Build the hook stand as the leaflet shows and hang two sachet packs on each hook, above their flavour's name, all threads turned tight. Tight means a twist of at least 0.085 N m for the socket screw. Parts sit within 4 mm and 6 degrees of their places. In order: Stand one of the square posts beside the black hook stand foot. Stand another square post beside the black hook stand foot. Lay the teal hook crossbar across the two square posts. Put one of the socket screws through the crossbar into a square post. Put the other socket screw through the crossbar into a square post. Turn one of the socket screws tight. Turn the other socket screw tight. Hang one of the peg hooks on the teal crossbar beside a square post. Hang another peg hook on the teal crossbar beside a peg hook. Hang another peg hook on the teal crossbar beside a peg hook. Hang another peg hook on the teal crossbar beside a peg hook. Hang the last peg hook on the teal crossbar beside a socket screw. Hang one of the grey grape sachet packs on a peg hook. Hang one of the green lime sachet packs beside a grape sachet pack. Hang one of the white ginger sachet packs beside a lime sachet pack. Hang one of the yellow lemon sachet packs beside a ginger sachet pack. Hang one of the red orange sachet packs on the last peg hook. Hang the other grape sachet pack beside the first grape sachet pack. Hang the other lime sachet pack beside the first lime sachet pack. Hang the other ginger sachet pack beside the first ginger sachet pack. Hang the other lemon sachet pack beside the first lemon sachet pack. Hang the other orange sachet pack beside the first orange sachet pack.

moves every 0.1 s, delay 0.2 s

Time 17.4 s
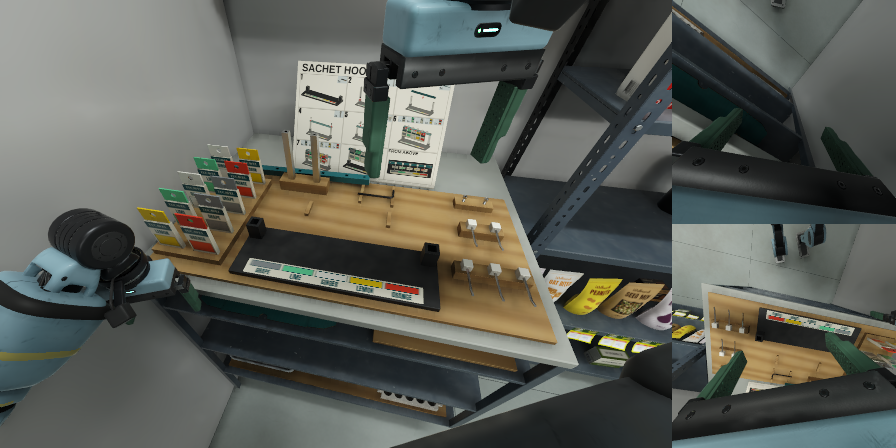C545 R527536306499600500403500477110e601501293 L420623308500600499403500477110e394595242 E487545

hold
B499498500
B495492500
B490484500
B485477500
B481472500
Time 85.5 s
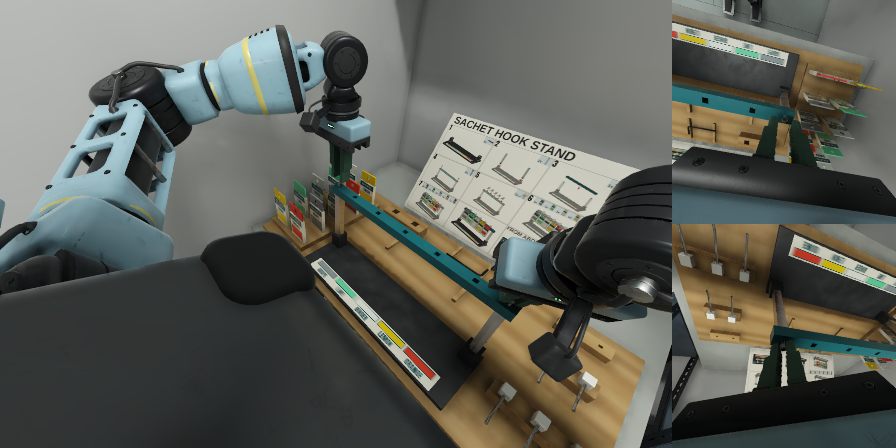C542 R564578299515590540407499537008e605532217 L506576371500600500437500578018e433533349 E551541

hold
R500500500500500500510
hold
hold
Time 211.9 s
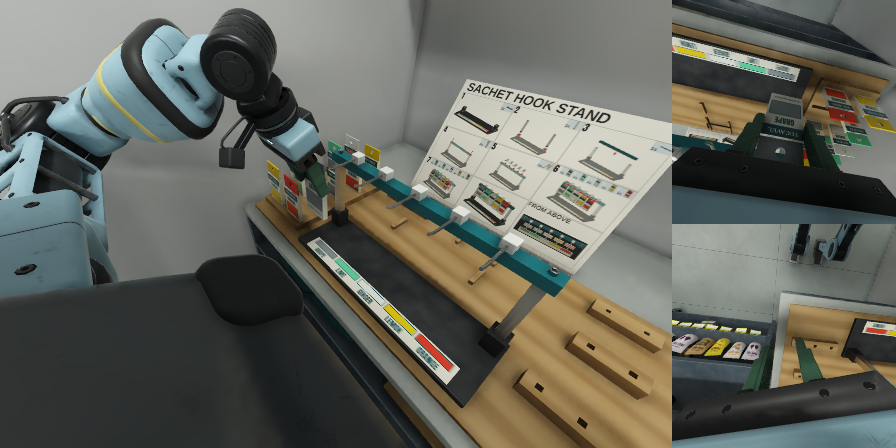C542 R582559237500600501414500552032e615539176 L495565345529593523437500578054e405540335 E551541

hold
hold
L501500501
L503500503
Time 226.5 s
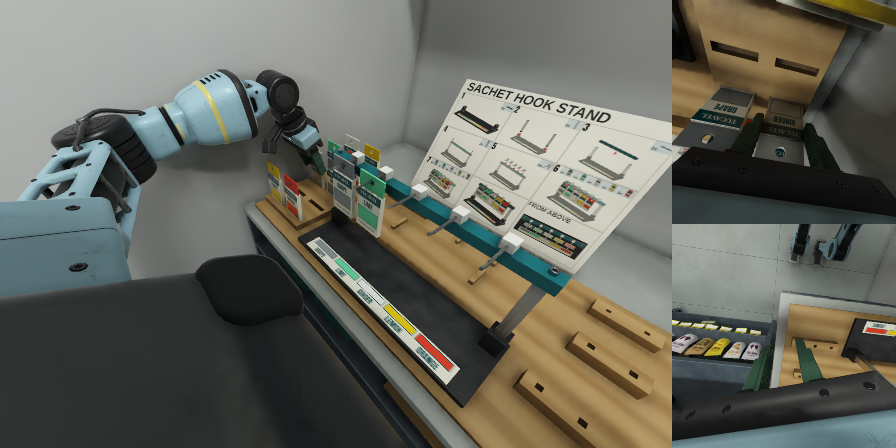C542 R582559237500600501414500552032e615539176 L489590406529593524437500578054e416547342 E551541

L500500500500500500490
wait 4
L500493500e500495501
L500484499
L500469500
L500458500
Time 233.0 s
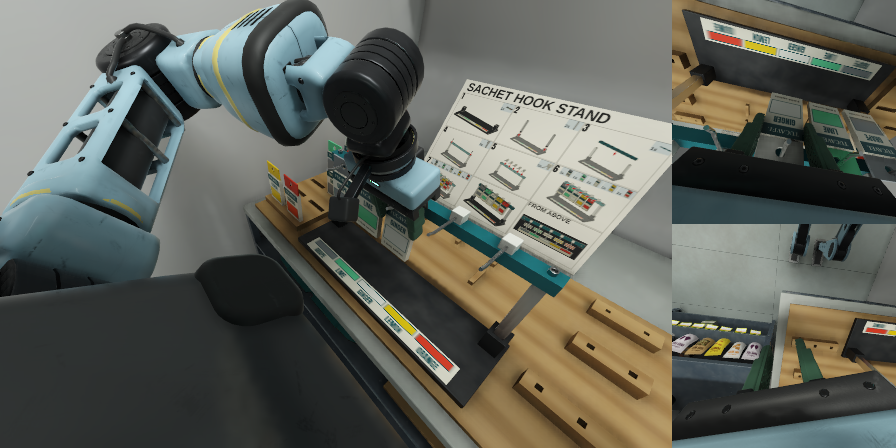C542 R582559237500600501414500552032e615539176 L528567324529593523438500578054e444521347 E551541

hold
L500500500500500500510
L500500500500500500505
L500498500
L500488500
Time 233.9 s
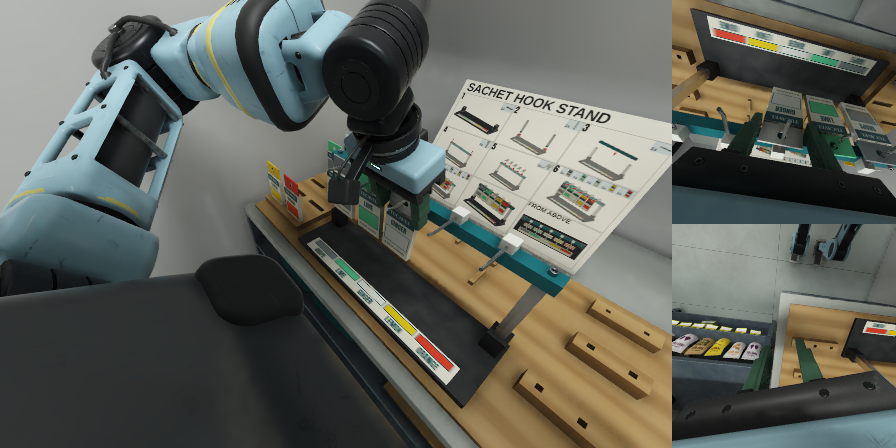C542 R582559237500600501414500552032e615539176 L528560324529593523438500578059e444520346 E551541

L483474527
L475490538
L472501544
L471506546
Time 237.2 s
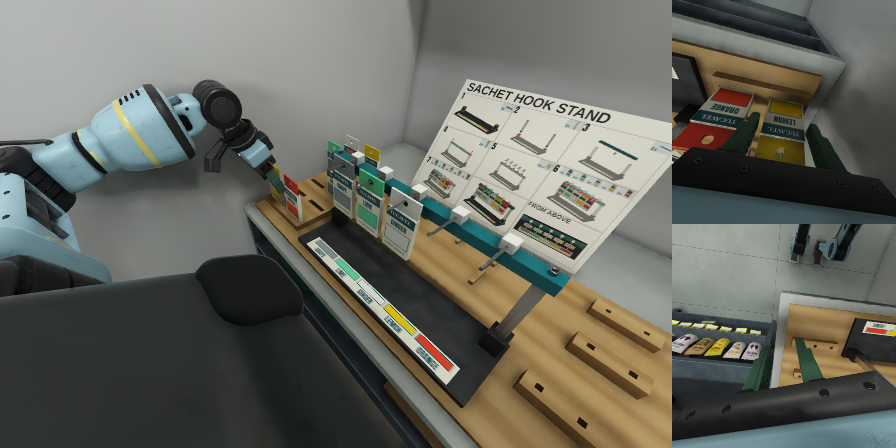C542 R582559237500600501414500552032e615539176 L465590386529593524437499578066e392551323 E551541

L500500500500500500490
L500500500500500500490
L500500500500500500490
L500500500500500500490
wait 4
L500493500
L500485500
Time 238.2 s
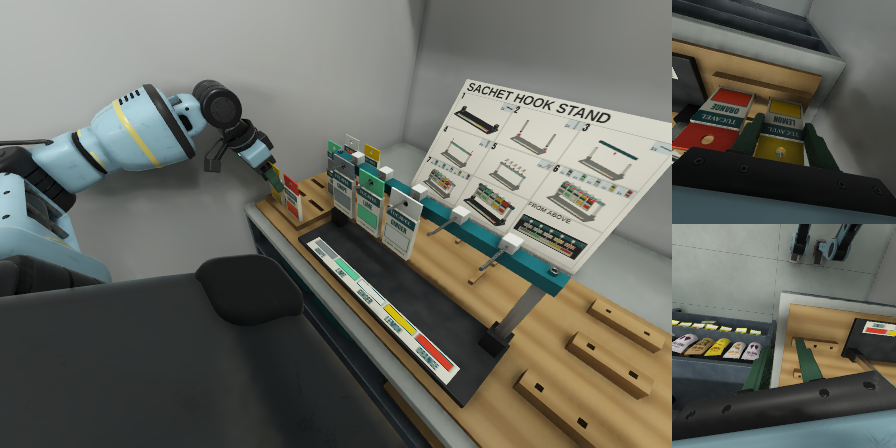C542 R582559237500600501414500552032e615539176 L465590386529593524437499578054e392551323 E551541

L500471500e505500505
L500459500e507497508
L500451500e510493511
L500450498
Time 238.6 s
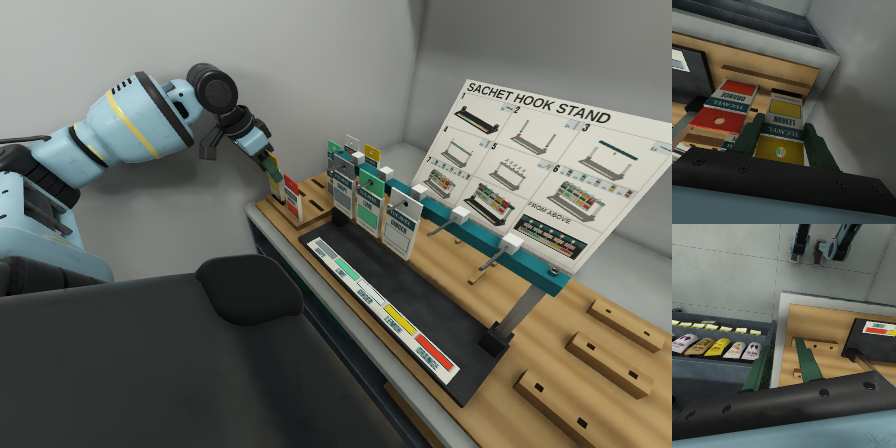C542 R582559237500600501414500552032e615539176 L465581386529593524437500578054e393551324 E551541

L504453491
L509463481
L516479468
L523494458
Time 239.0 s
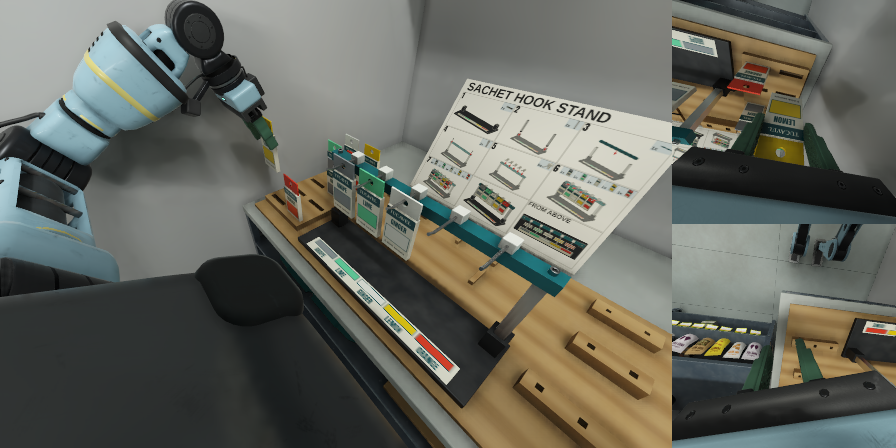C542 R582558237500600501414500552032e615539176 L466560384529593524437500578054e398547329 E551541

L527500455
L530501456
L533502457
L534504458
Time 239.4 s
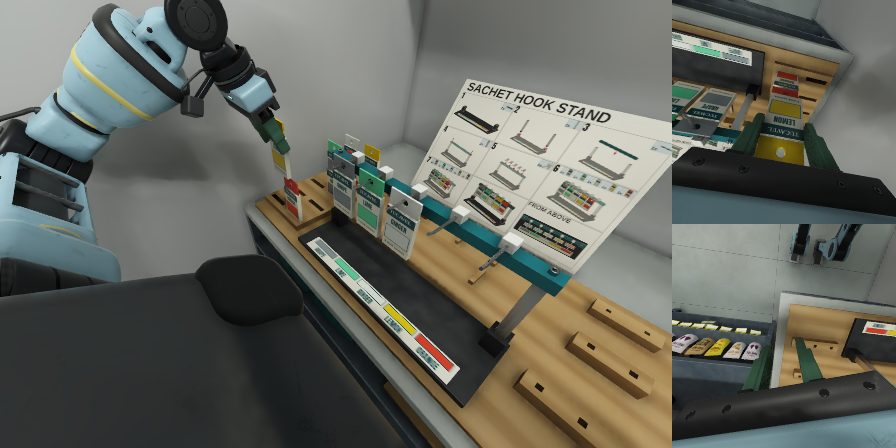C542 R582559237500600501414500552032e615539176 L477556366529593524437499578054e399545330 E551541

L534505458
L534507458
L534507458
L534507459
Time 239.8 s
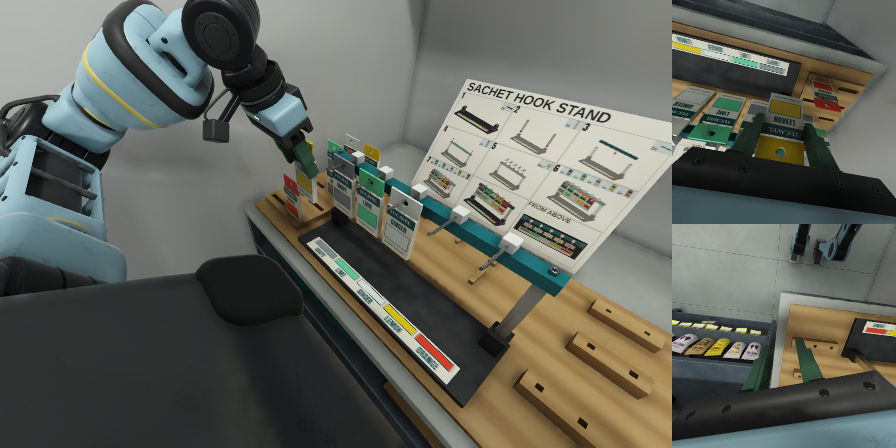C542 R582559237500600501414500552032e615539176 L491558348528593524437499578054e405541335 E551541

L534507459e536480517
L533507459e540476515
L533506459
L533507459
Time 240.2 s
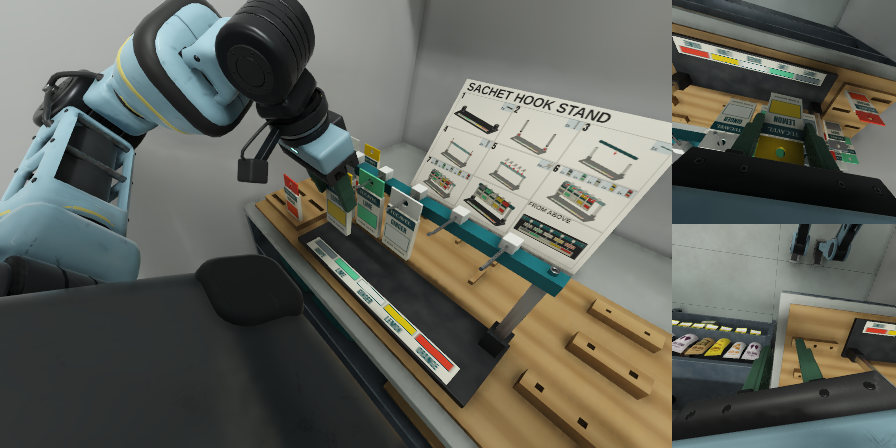C542 R582559237500600501414500552032e615539176 L506561330529593524437499578054e419534342 E551541

L534507459
L533506460e558478503
L530504466e552480498
L525502474e541485496
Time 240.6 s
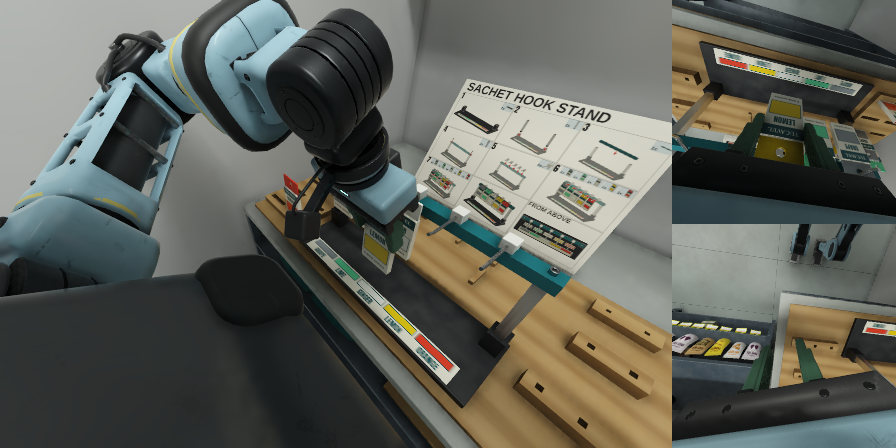C542 R582559237500600501414500552032e615539176 L520564312528593524437499578054e442524347 E551541

L515501486
hold
hold
hold
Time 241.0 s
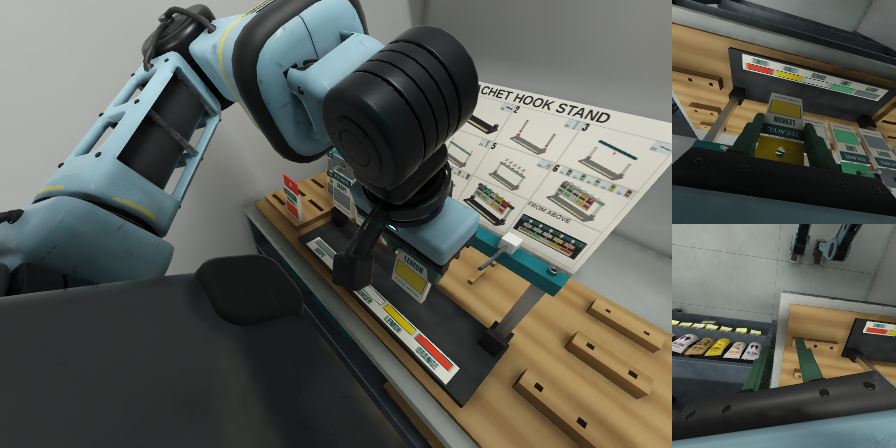C542 R582559237500600501414500552032e615539176 L529565303528593524437499578054e460517346 E551541

L501499501
L503499503500500499500
L505500505
L507501506
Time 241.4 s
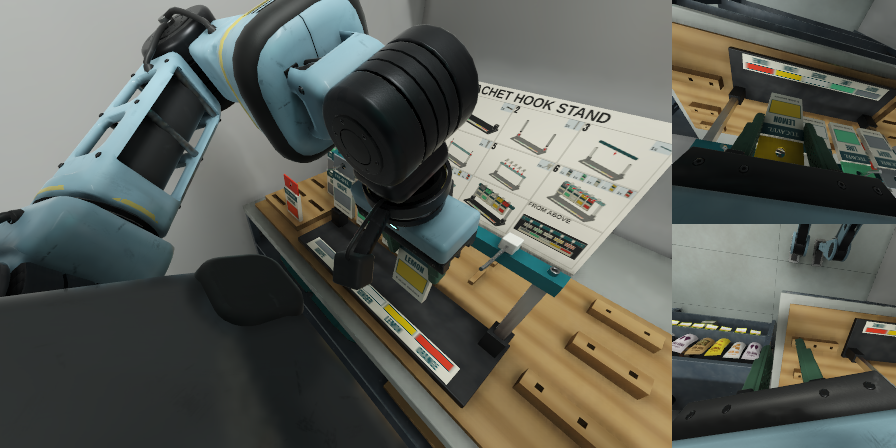C542 R582559237500600501414500552032e615539176 L529565304529593524437500578054e460517346 E551541

L509502507
L510503508
L510503508
L510502508
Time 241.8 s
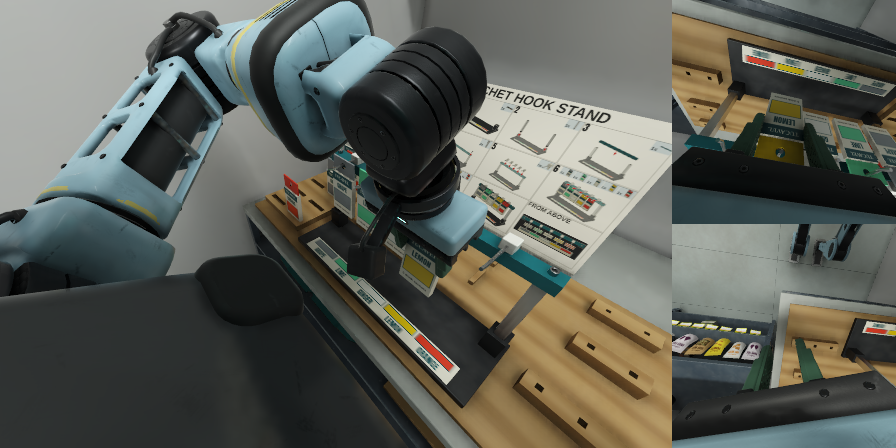C542 R582559237500600501414500552032e615539176 L533565306529593523437500578054e460518346 E551541

L510502508
L510502508
L507502505
L504501502
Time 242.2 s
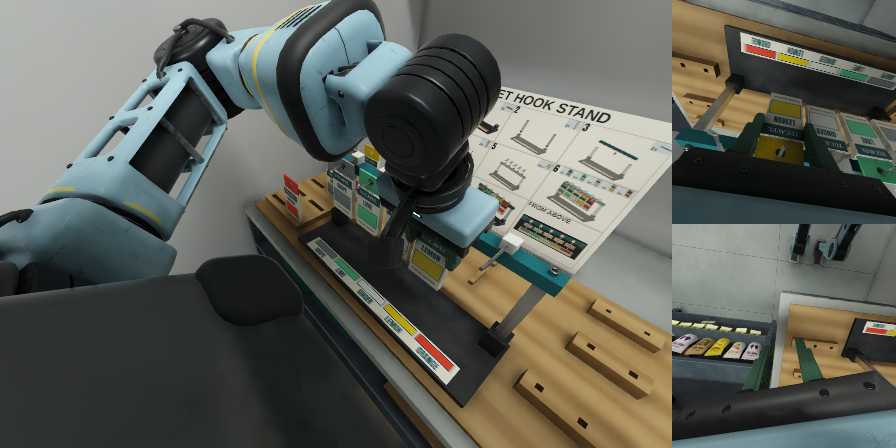C542 R582559237500600501414500552032e615539176 L537567310529593523437500578054e462520346 E551541

hold
L500500500
hold
hold
L500500500500500500510
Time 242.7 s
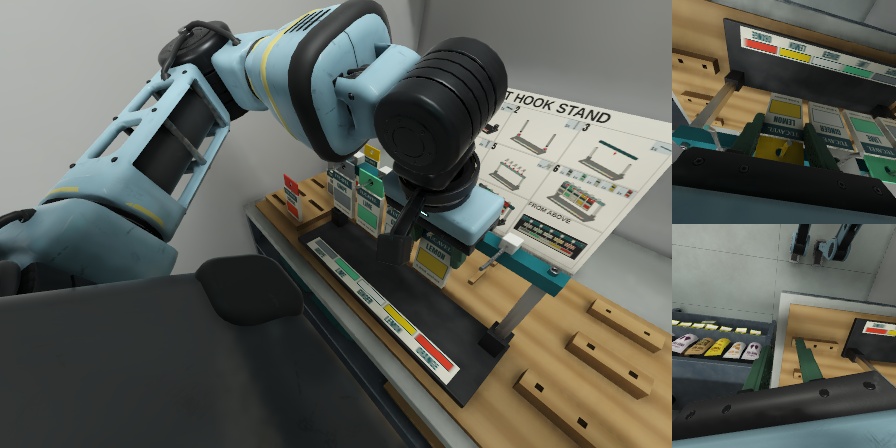C542 R582559237500600501414500552032e615539176 L539567311530593524437500578054e463521347 E551541

L500500500500500500505
L500498500
L500489500
L500476500
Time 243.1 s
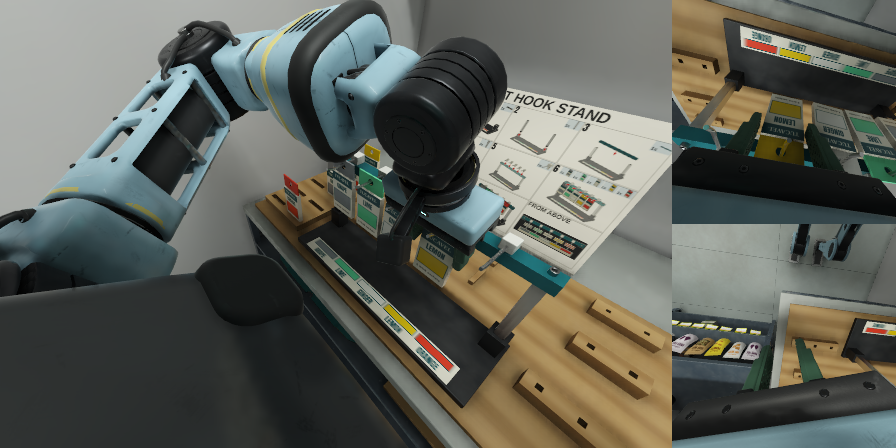C542 R582559237500600501414500552032e615539176 L539567311530593524437500578059e463521347 E551541

L500464500e498482494
L499458501e496479493
L493462510
L485471522
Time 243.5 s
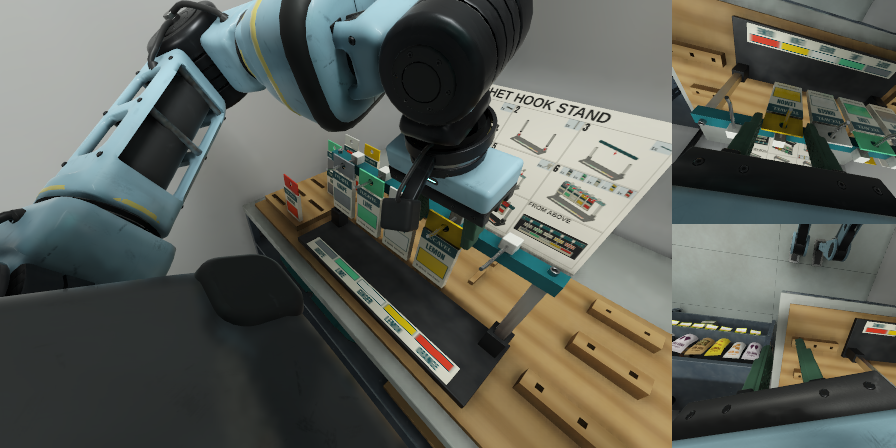C542 R582559237500600501414500552032e615539176 L539555311530593524437500578059e462516345 E551541

L478485533
L473497540
L471504543
L471505544e458519500
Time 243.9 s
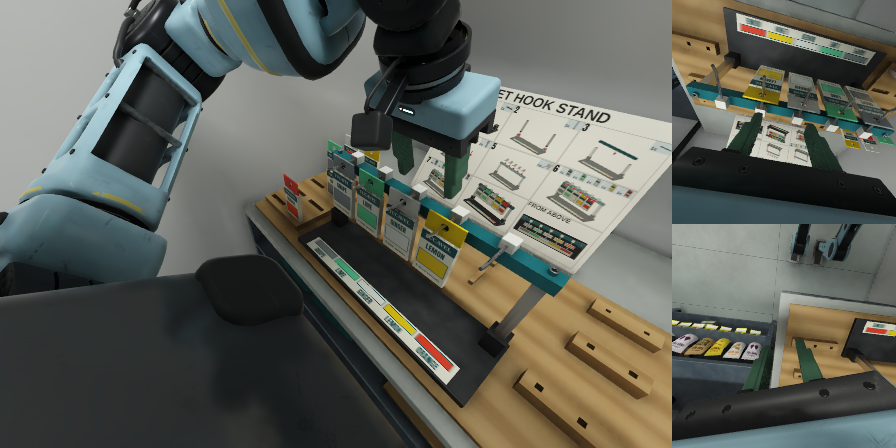C542 R582559237500600501414500552032e615539176 L531545322530593523438501578059e453515345 E551541

L471505543e461517497
L471504543
L471504543
L472504543
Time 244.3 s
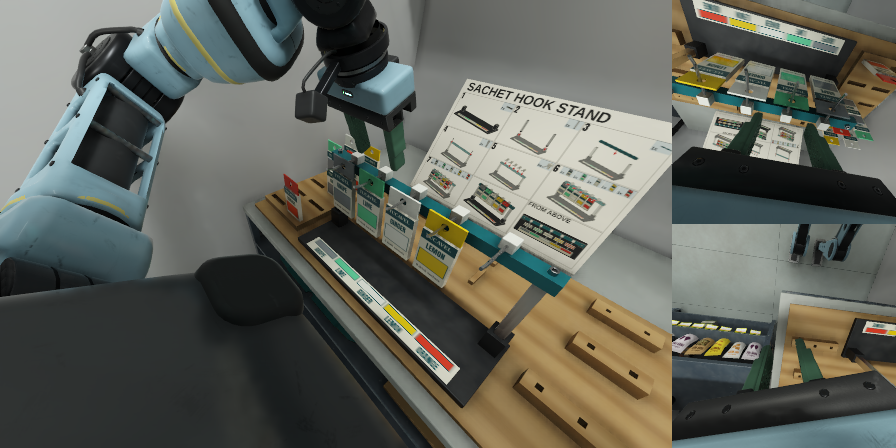C542 R582559237500600501414500552032e615539176 L519547340530593523438501578059e435524346 E551541

L472504543
L471504543
L470505542
L469508540500500501507
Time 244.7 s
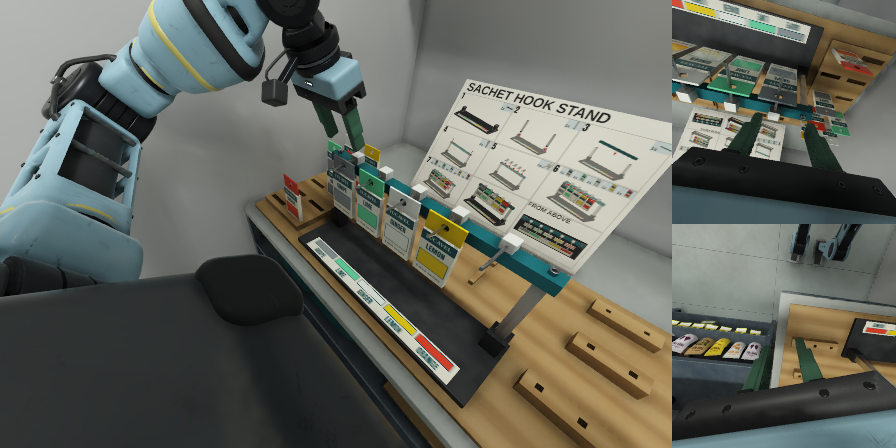C542 R582559237500600501414500552032e615539176 L506549359530593523438501578059e422532343 E551541

L466515530
L463524518
L463531503
L466536491
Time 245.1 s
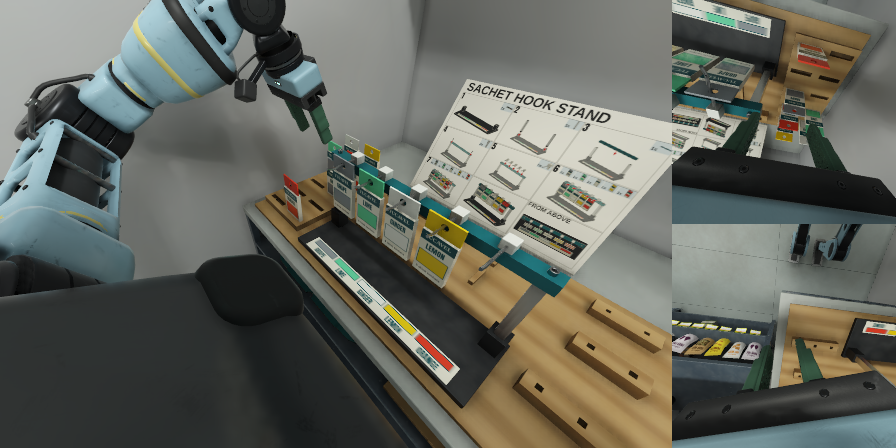C542 R582559237500600501414500552032e615539176 L492554374529593523438500578066e413537339 E551541

Re500500499 L475541489e471520477
L485542492
L493527496
L498510499
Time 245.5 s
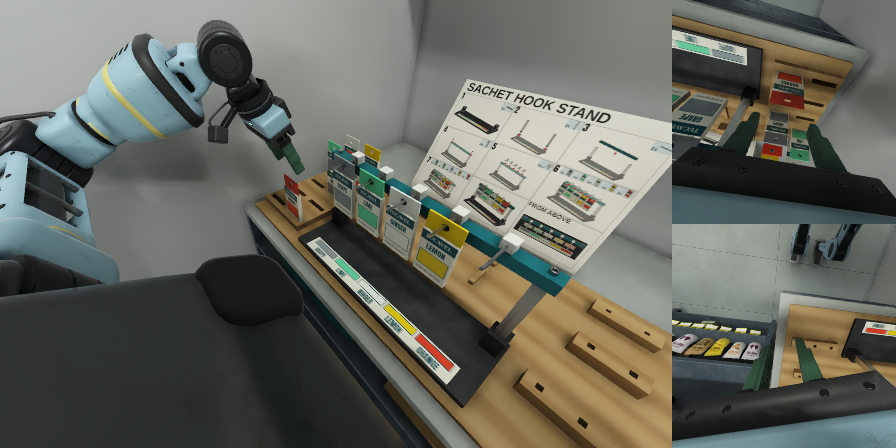C542 R582559237500600501414500552032e615539176 L479570372529593523438500578066e399545330 E551541

hold
hold
L500514500
L500529500
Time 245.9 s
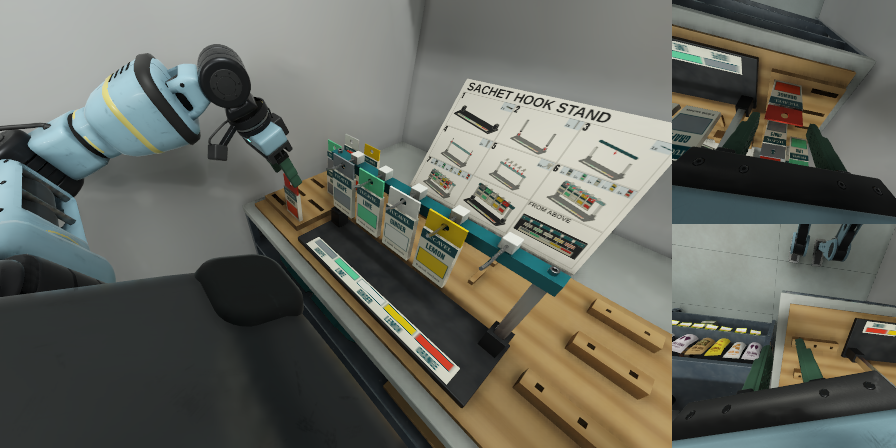C542 R582558237500600501414500552032e615539176 L478575371529593523438500578066e395547327 E551541

L500533500
L500528500
L500518500
L500507499
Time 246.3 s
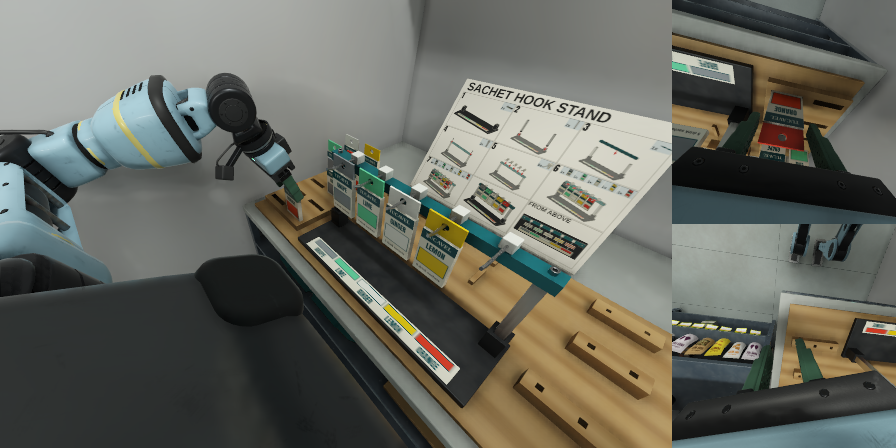C542 R582558237500600501414500552032e615539176 L478586371529593523438500578066e394548325 E551541

hold
hold
L499500501500500500460
L500500501500500500460
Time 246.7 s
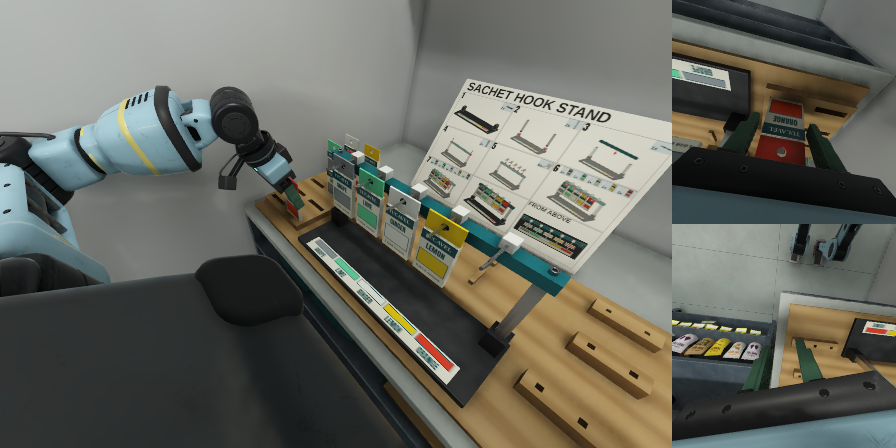C542 R582558237500600501414500552032e615539176 L478589371529593523438500578066e393548324 E551541

L500500500500500500460
L500501500500500500490
L500501500500500500490
L500501500500500500490
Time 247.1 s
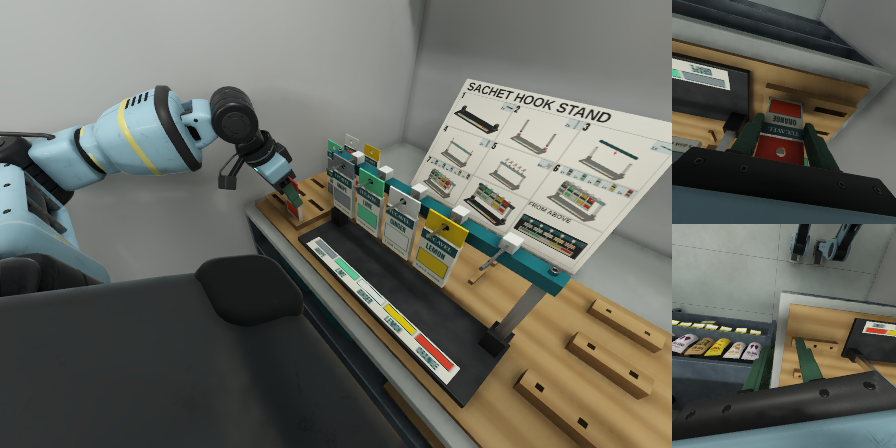C542 R582558237500600501414500552032e615539176 L478589371529593523438500578054e393548324 E551541

L500501500500500500490
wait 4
L500494500e502502501
L500485500e504503503
L500470500
L500458499
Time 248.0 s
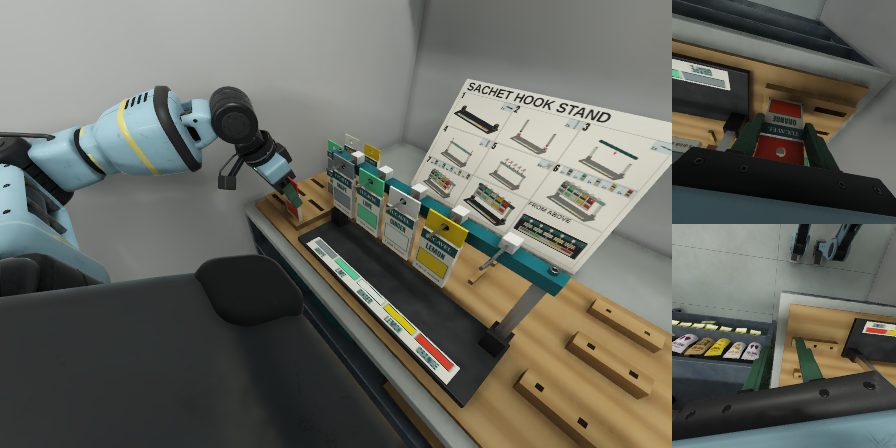C542 R582558237500600501414500552032e615539176 L478589371529593523438500578054e393549324 E551541

L497451497
L496453493
L507470478
L520490463
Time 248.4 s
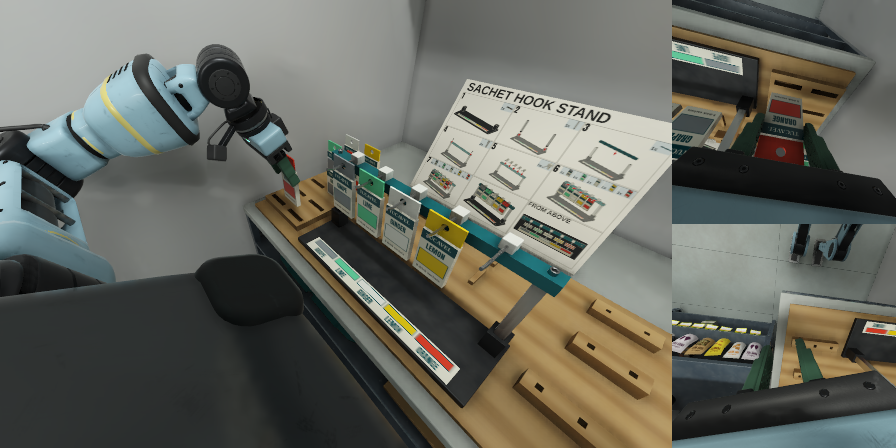C542 R582559237500600501414500552032e615539176 L477572370529593523438500578054e395547327 E551541

L529500456
L533501456
L534500457
L534500458
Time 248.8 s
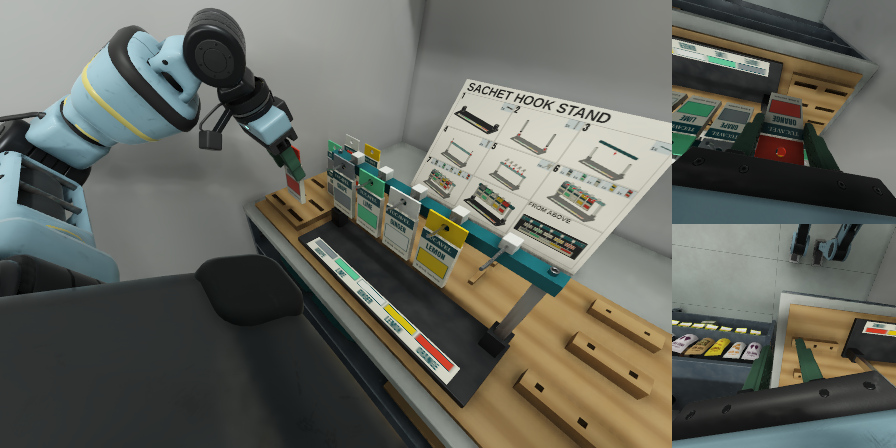C542 R582559237500600501414500552032e615539176 L484565357529593524438500578054e399545330 E551541

L534500458
L534501458e539479520
L534500458e544474518
L535500457
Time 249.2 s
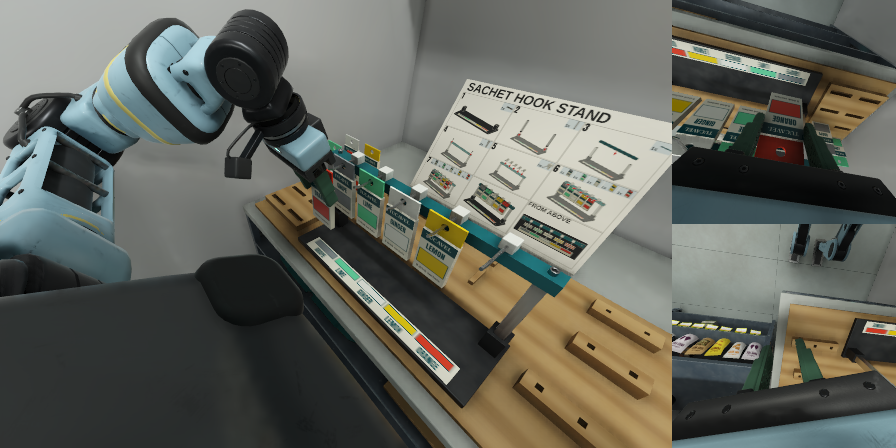C542 R582559237500600501414500552032e615539176 L499565338529593524437500578054e412539339 E551541

L534500457
L534499458
L534500458
L534501458e564475497
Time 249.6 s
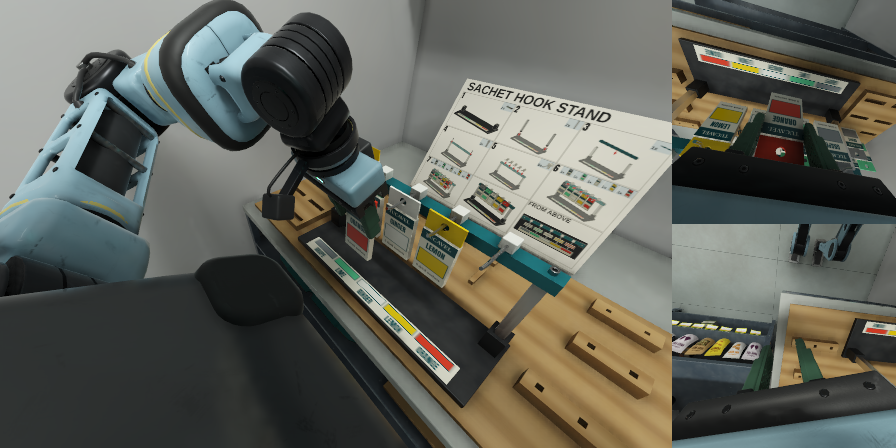C542 R582558237500600501414500552032e615539176 L514564320529593524438500578054e433527346 E551541

L534500458e563476491
L534500459e561480487
L531500465e552485485
L526500474
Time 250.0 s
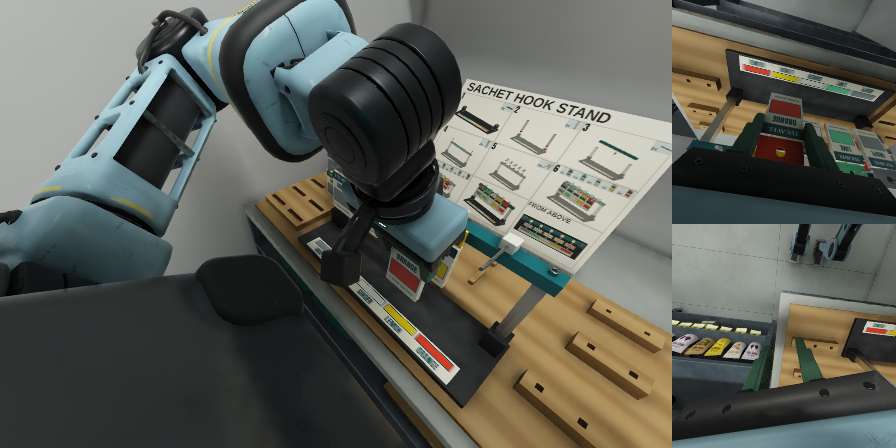C542 R582559237500600501414500552032e615539176 L529565301529593524437499578054e461517345 E551541

L515500486
hold
hold
hold
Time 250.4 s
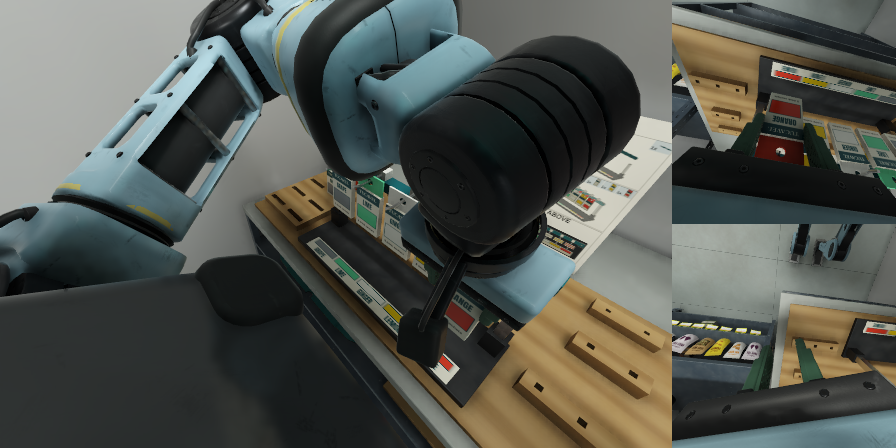C542 R582559237500600501414500552032e615539176 L539565290529593524438499578054e479512340 E551541

L501499501
L503499503
L505500505
L507502506
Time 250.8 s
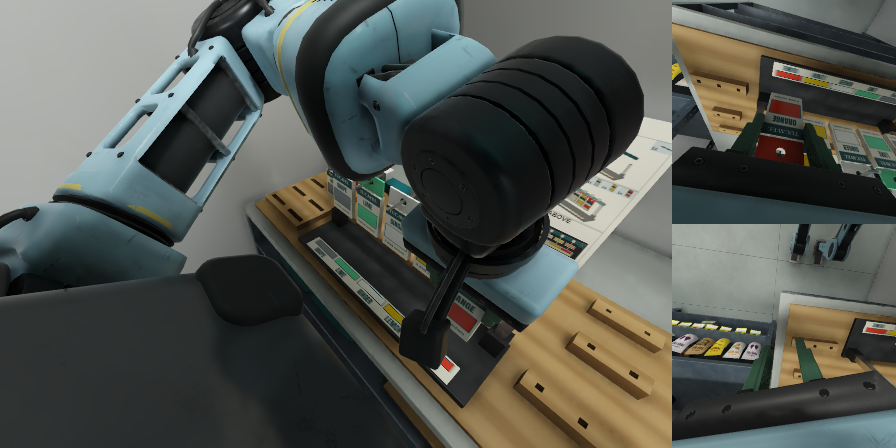C542 R582559237500600501414500552032e615539176 L540564290529593523438500578054e479512340 E551541

L509502507
L510502508500499499500
L510502508
L510502508
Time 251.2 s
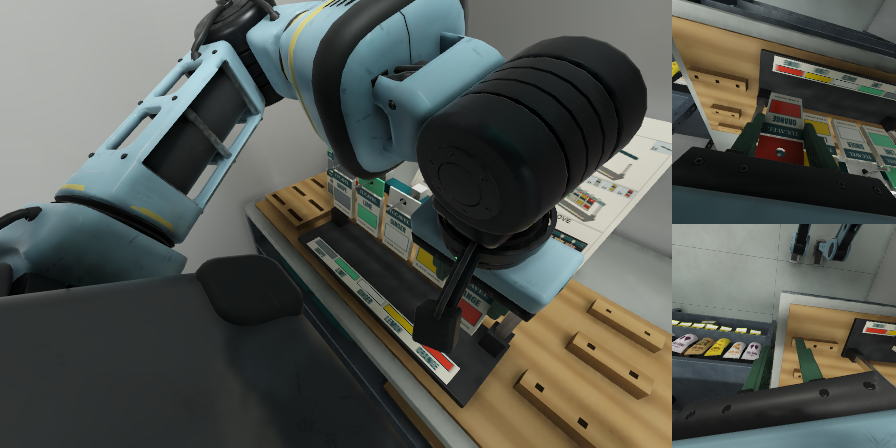C542 R582559237500600501414500552032e615539176 L543565292529593523438500578054e479513340 E551541

L510502508
L510502508
L507502505
L504502502
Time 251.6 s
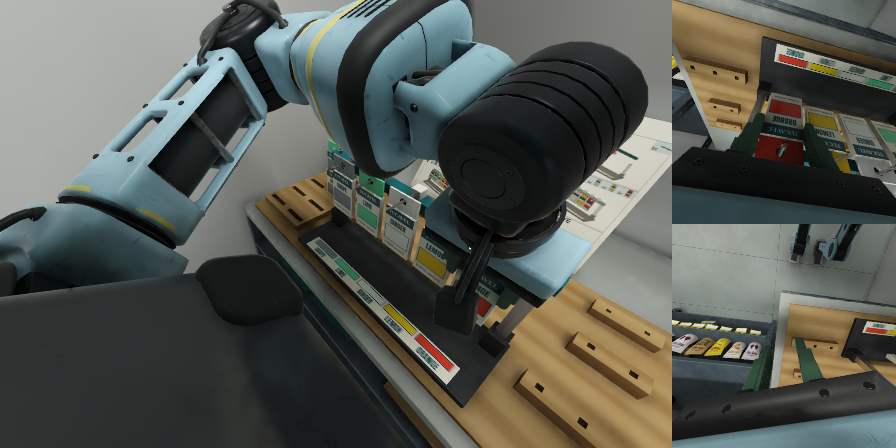C542 R582559237500600501414500552032e615539176 L547566296530593523437500578054e480515341 E551541

hold
hold
hold
L500500500500500500510
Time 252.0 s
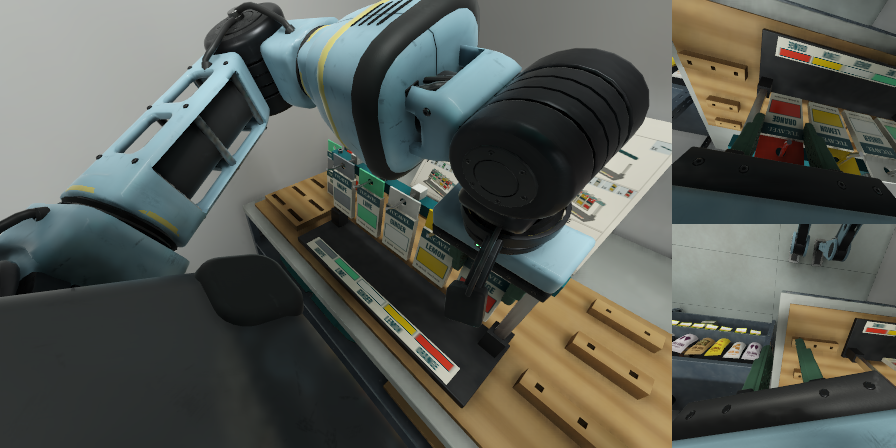C542 R582559237500600501414500552032e615539176 L549567297530593524437500578054e480516341 E551541

L500500500500500500505
hold
hold
L500493500
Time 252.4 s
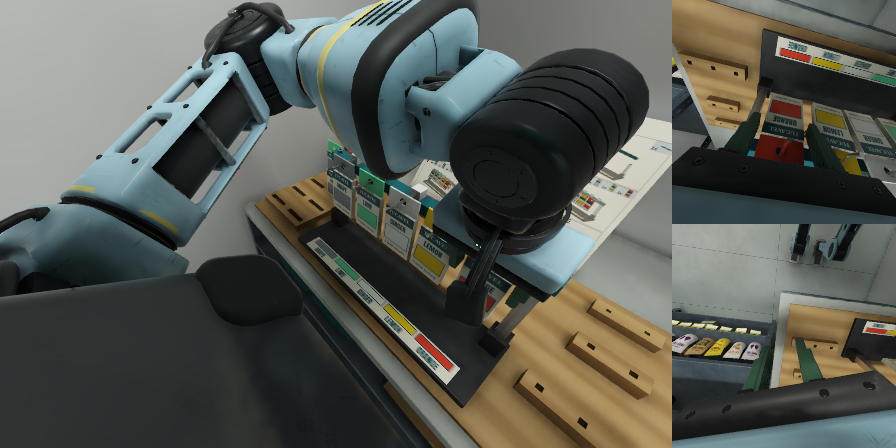C542 R582559237500600501414500552032e615539176 L549567297530593524437500578059e480516341 E551541

L500482500
L500469500e495483495
L500458500e494477492
L495457506
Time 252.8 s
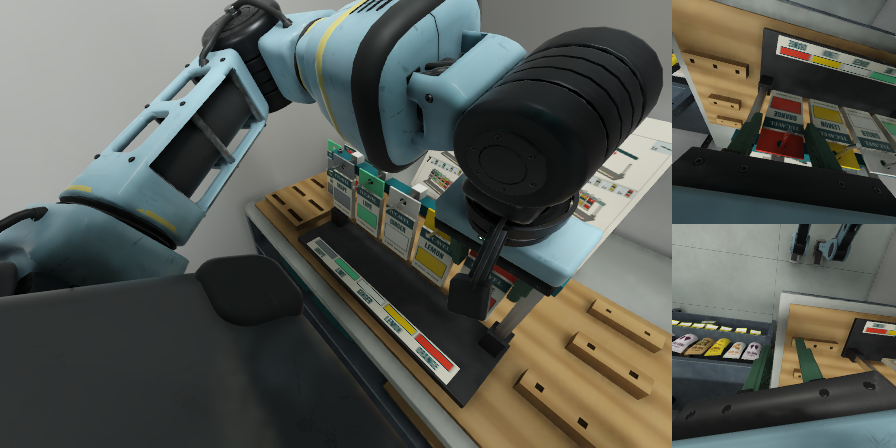C542 R582559237500600501414500552032e615539176 L549563297530593524437500578059e480515340 E551541

L487466518
L479480531
L473494540
L470502544
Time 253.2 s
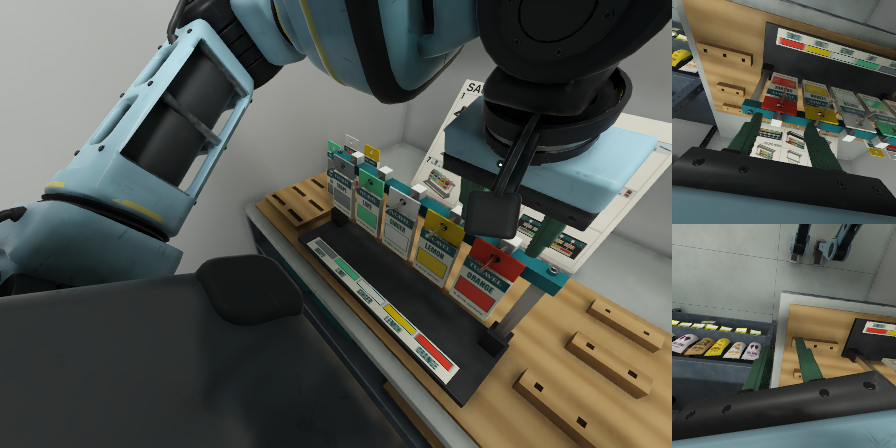C542 R582559237500600501414500552032e615539176 L547547301530593523437501578059e474508340 E551541

L469504545e451519511
L469503544e453519507
L470503543e456520504
L470504544e458520501
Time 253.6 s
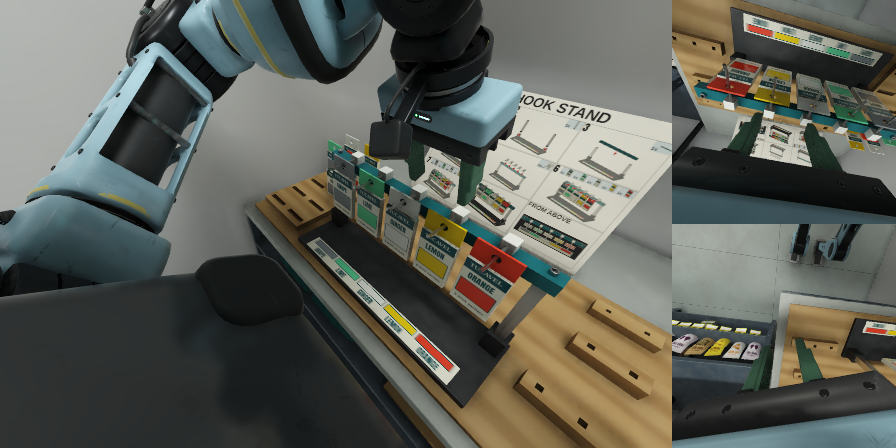C542 R582559237500600501414500552032e615539176 L534546319530593523437501578059e455515345 E551541

L470504545e460519498
L470504544e462519496
L469504544e466518494
L470503544e469516493
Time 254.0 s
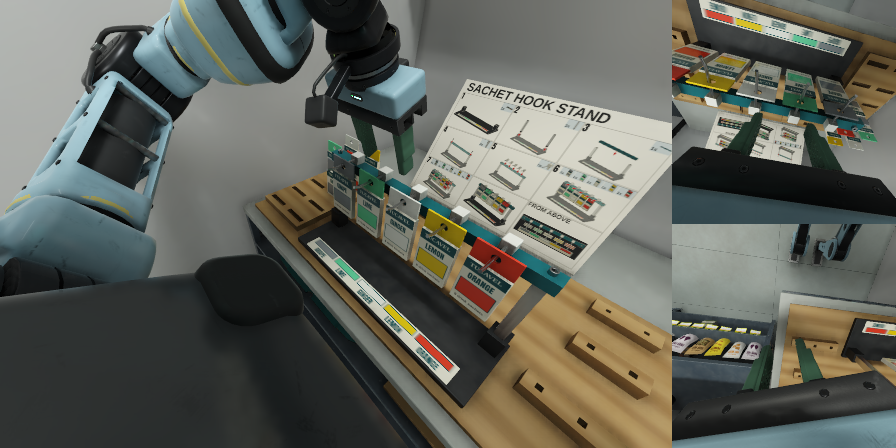C542 R582559237500600501414500552032e615539176 L521547338530593523437501578059e436524346 E551541

L470503544
L470504544
L470505544
L475509545501500501507
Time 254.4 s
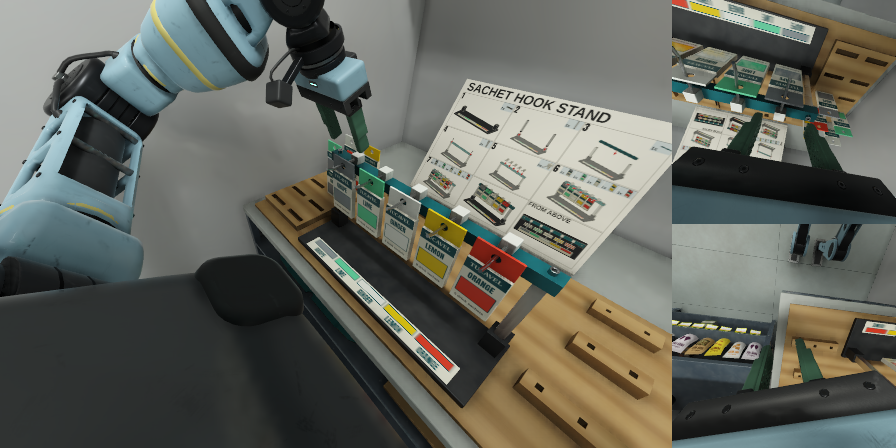C542 R582559237500600501414500552032e615539176 L508549357530593523437501578059e422531343 E551541

L483516545
L496526542
L509534536
L515541528500500500500
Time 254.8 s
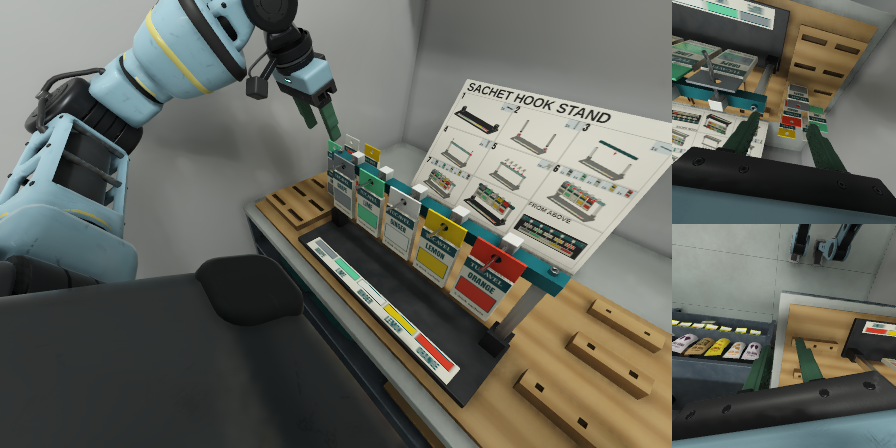C542 R582559237500600501414500552032e615539176 L497553377529593523438500578066e416536341 E551541

L514547518
L509538510
L505519503
hold
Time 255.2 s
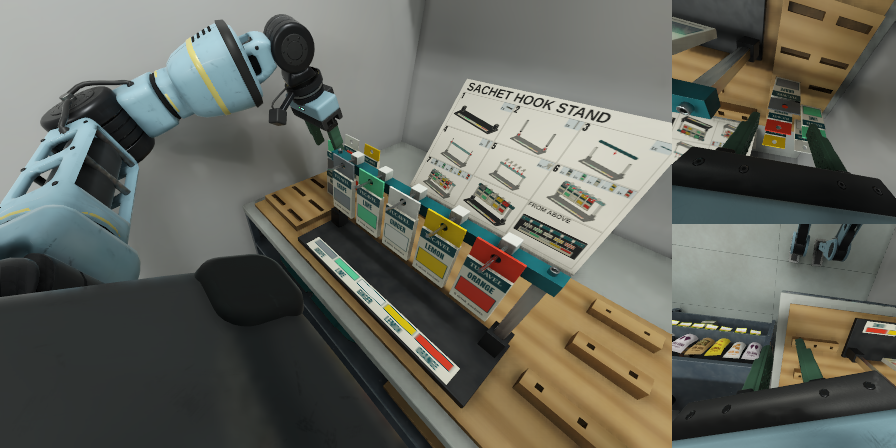C542 R582559237500600501414500552032e615539176 L501570389529593523437500578066e419539343 E551541

hold
hold
hold
L500515500
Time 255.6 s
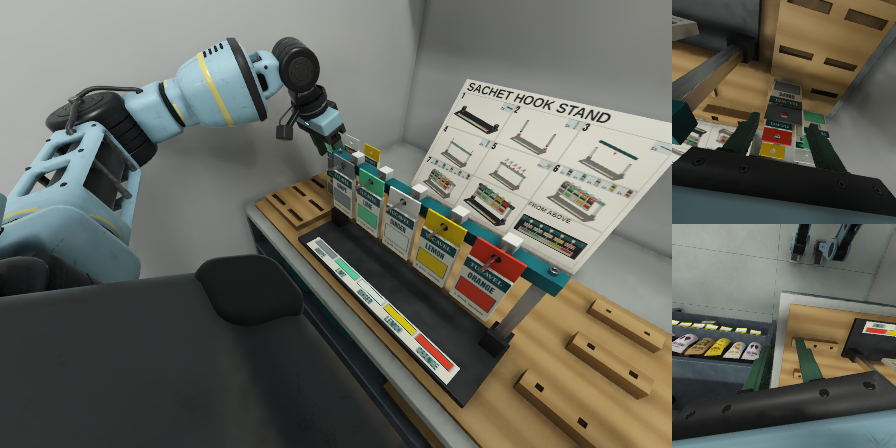C542 R582559237500600501414500552032e615539176 L502575390529593523437500578066e419540343 E551541

L500529499
L500533499e496504499
L500528500e497502500
L500518500e498502499
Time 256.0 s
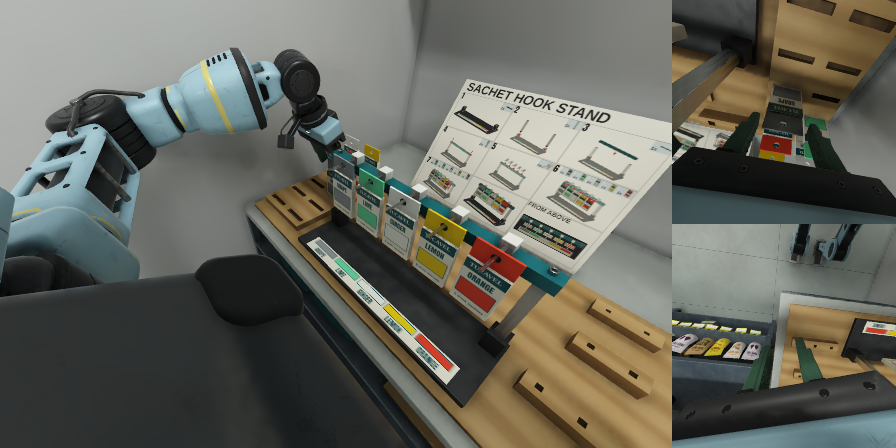C542 R582559237500600501414500552032e615539176 L502581390529593523437500578066e418541342 E551541

L500508500e499501500
hold
hold
hold
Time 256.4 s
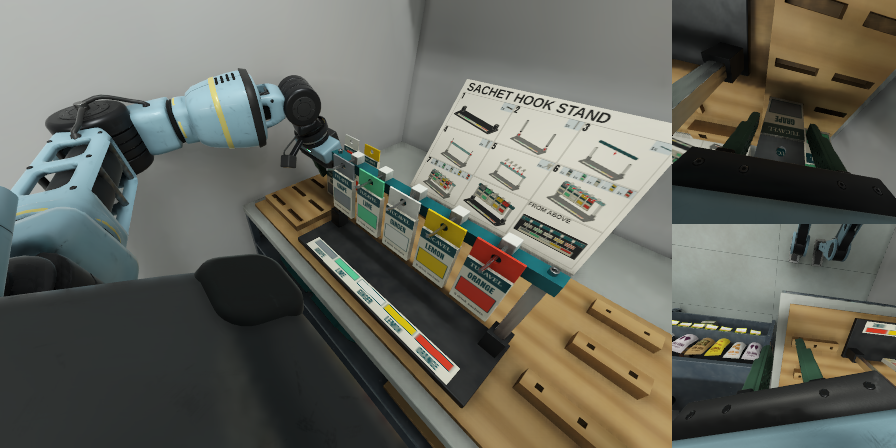C542 R582559237500600501414500552032e615539176 L502590390529593523437500578066e418542342 E551541

L500500500500500500460
L500500500500500500460
L500500500500500500460
L500501500500500500490
L500501500500500500490
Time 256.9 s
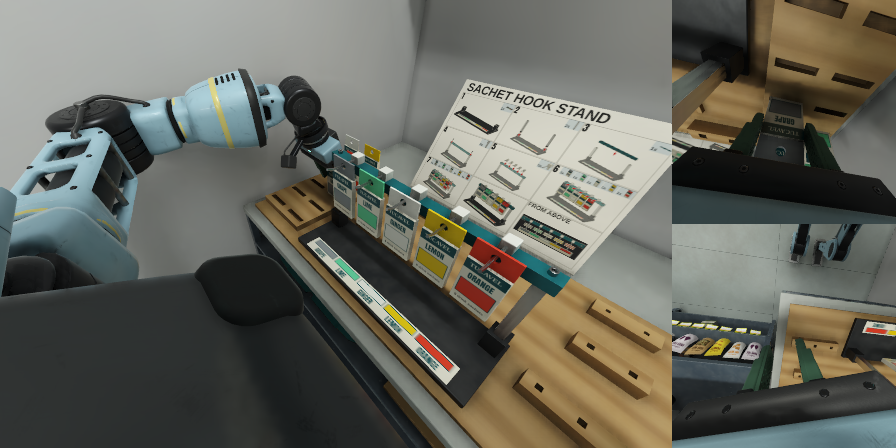C542 R582559237500600501414500552032e615539176 L502590390529593523437500578055e418542342 E551541

L500501500500500500490
L500501500500500500490
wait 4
L500494500
L500486500
L500473500
L499463499
